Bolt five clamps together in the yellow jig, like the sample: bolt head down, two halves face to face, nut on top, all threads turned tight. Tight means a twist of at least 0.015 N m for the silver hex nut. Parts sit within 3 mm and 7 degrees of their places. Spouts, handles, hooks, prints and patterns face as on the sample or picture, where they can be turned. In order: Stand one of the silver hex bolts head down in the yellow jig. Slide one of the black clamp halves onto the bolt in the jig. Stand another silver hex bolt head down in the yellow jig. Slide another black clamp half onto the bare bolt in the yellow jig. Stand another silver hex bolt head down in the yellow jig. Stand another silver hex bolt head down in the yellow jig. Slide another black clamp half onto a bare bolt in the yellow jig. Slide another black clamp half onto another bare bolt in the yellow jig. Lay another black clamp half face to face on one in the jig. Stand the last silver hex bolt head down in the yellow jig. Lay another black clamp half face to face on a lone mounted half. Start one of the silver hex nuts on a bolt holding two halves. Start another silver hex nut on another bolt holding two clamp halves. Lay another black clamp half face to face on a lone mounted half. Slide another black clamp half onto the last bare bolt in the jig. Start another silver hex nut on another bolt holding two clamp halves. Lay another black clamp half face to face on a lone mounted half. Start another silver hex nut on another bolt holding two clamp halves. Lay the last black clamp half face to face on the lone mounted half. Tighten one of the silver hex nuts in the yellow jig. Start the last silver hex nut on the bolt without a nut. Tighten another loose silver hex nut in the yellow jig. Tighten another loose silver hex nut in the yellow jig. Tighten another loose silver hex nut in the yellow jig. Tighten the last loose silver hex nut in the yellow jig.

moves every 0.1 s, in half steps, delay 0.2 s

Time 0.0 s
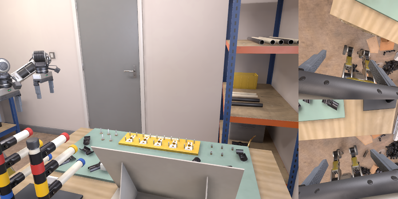C517 R346583472500600500484500401110e306540413 L350582551500600500484500401110e322539616

hold
B500500502
B501500507
B502500515
B504500522
B505500529
B505500536
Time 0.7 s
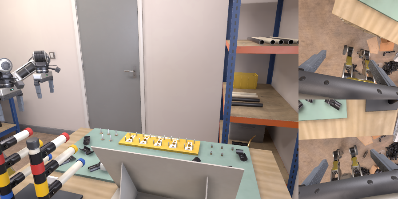C517 R347583475500600500487500401110e309540414 L349582554500600500487500401110e320539618

R501500503 L499500502 B506500543
B507501550
B508501556
B509500560
B510500565
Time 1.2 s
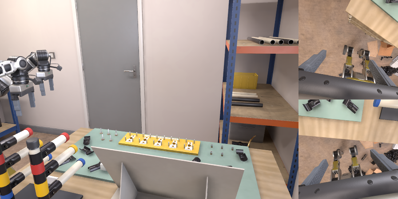C517 R356583490500600500503500400110e326540423 L345582568500600500503500400110e307539626

L500500500 B511501570
B511501574
B511501577
B512501579
B512501581
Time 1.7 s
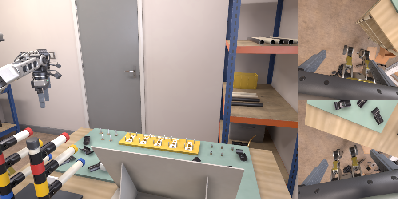C517 R365583518500600500529500404110e353540444 L334582590500600500529500404110e283539636

B512501583
B512501583
B513501583
B512501583
B512501582
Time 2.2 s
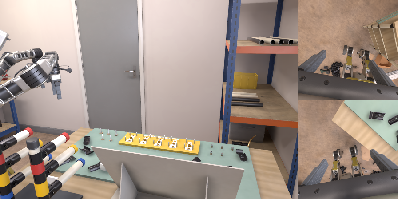C517 R366583551500600500557500418110e377540478 L314582611500600500557500418110e252539639

B512500579
B511500576
B511501573
B510501570
B510501566
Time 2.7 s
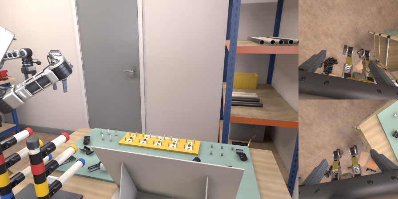C517 R357583583500600500579500439110e390540516 L290582624500600500579500439110e222539632

B509500560
B508500555
B507500549
B507501543
B506501536
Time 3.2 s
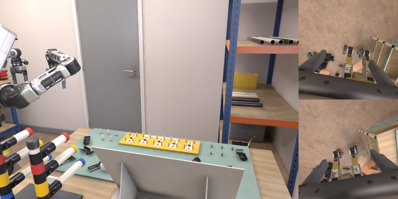C517 R344583605500600500591500459110e391540549 L269582629500600500591500459110e200539620

L502500501 B504500529
R501500498 B503500522
B502500515
R503500499 L502500501 B501500507
hold
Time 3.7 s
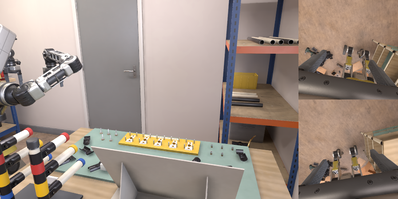C517 R335583614500600500595500470110e388540566 L258582630500600500595500470110e190539612

hold
hold
hold
B501500500
B507500500
B517500500
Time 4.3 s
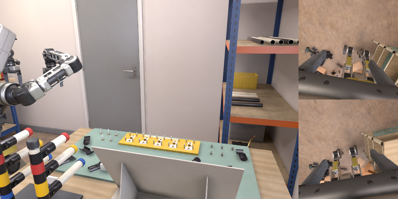C517 R335583615500600500595500470110e388540567 L258582630500600500596500470110e189539612

B530500500
B541500499
B550500499
B556500499
B561500500
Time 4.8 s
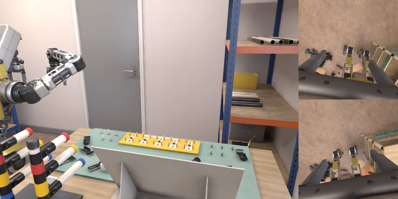C517 R339583625500600500595500470110e392540578 L261582641500600500595500470110e193539623

B564500500
B565500499
B564500499
B560500499
B553500499
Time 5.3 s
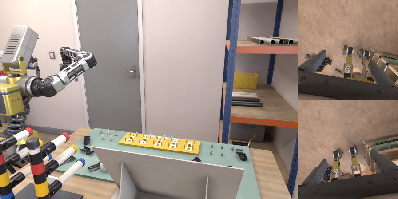C517 R349583657500600500595500470110e402540610 L272582673500600500595500470110e203539655

B545500499
B536500500
B526500500
B514500500
B505500499
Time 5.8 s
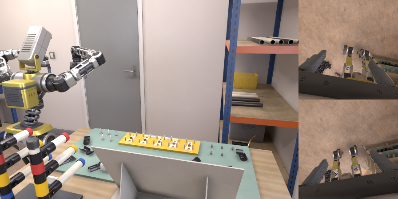C517 R358583684500600500595500470110e410540636 L280582700500600500595500470110e211539682

B502500496
B505500491
B510500485
B514500480
B517499476
